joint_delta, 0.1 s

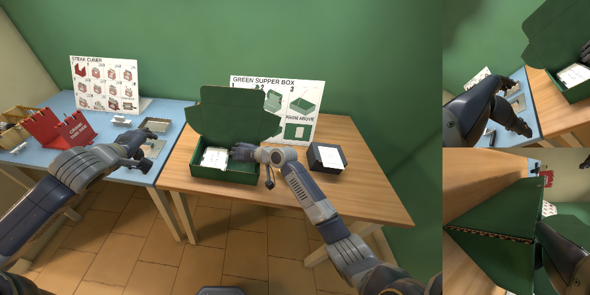R joints 33 37 -55 80 51 -49 -84, 628 -97 889, 71 -7 -70, 9 100 0, 47, tips 16 14 124, 21 75 125, 4 77 125, -12 74 122, -28 72 109. L joints 74 62 -79 126 35 -67 40, 495 233 1051, 37 -4 -93, -92 8 -38, 96, tips 15 13 123, 21 -106 124, 4 -107 125, -12 -107 121, -28 -104 102. Torso joints 595. Base. Head 0 45. Camera 114 1 1459, 71 0 -71, 0 -100 0

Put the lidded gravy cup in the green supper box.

R499500500499499500501504t500497500i500502500m500503500r500502500l500503500 L499500500499500500500500t500500500i500500500m500500500r500500500l500500500
